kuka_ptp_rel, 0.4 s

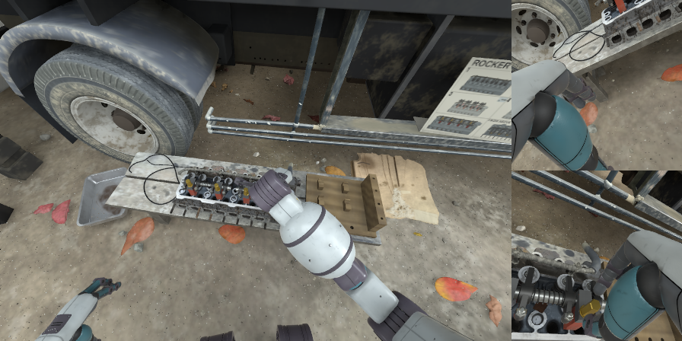R joints 43 19 -35 121 -17 -103 67, 602 -120 530, 1 -1 -100, 81 -59 1, 17, tips 21 32 153, 23 85 155, 9 54 93. L joints -28 31 25 135 30 -37 10, 282 423 493, 0 0 -100, -100 0 0, 119, tips 21 13 152, 30 -130 154, 6 -130 154. Torso joints 253. Base. Head -6 55. Camera 257 -7 1189, 57 -6 -82, -10 -100 0

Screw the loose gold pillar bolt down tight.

R: PTP_REL {A1 0.31, A2 5.65, A3 -0.66, A4 2.03, A5 8.30, A6 8.37, A7 -8.28}
L: PTP_REL {A1 -0.01, A2 0.01, A3 0.04, A4 0.06, A5 0.01, A6 -0.04, A7 0.02}
